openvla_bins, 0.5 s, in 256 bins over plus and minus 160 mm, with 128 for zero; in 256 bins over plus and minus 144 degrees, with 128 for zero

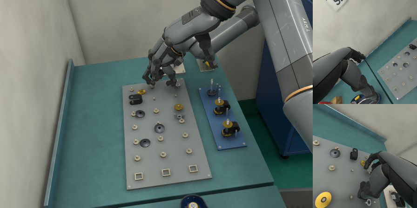R 17 -70 1137, 11 77 63, -93 -15 34, 23, tips 17 19 108, 26 73 110, 6 44 74, -13 41 66. L 59 -82 665, 8 74 66, 100 -6 -7, 96, tips 17 13 122, 29 -106 123, 6 -107 125, -18 -107 121. Camera 753, -8 -74 -66

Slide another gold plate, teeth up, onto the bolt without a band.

91 115 157 131 144 143 61 128 128 128 128 128 128 128 128 128 128 128 128 128 128 128 128 128 128 255 128 128 128 128 128 128 128 128 128 128 128 128
